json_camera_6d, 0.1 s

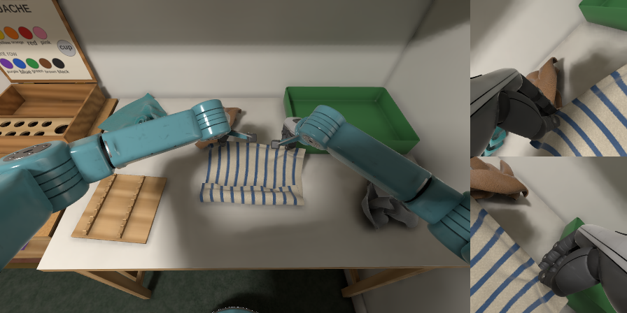R 154 -28 666, 0 58 81, -1 -81 58, 0, tips 16 46 121, 22 56 124, 4 55 123. L -35 -42 666, 0 58 81, 1 81 -58, 0, tips 15 -43 122, 19 -56 125, 5 -52 124. Base. Head 0 52. Camera 596, 0 -62 -78
{"right": {"position": [0.154, -0.028, 0.666], "rotation": [-1.000, 0.005, -0.006, -0.007, -0.813, 0.583], "gripper": 0.000, "thumb": [0.016, 0.046, 0.121], "index": [0.022, 0.056, 0.124], "middle": [0.004, 0.055, 0.123]}, "left": {"position": [-0.035, -0.042, 0.666], "rotation": [1.000, -0.005, 0.006, 0.008, 0.814, -0.580], "gripper": 0.000, "thumb": [0.015, -0.043, 0.122], "index": [0.019, -0.056, 0.125], "middle": [0.005, -0.052, 0.124]}, "base": [0.000, 0.000, 0.000], "head": [0.000, 0.901]}

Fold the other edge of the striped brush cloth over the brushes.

{"right": {"position": [0.154, -0.026, 0.648], "rotation": [-1.000, 0.004, -0.007, -0.007, -0.818, 0.575], "gripper": 0.000, "thumb": [0.018, 0.061, 0.114], "index": [0.020, 0.043, 0.118], "middle": [0.004, 0.051, 0.122]}, "left": {"position": [-0.035, -0.040, 0.645], "rotation": [1.000, -0.005, 0.006, 0.007, 0.818, -0.575], "gripper": 0.000, "thumb": [0.018, -0.062, 0.113], "index": [0.019, -0.039, 0.118], "middle": [0.005, -0.047, 0.121]}, "base": [0.000, 0.000, 0.000], "head": [0.000, 0.901]}
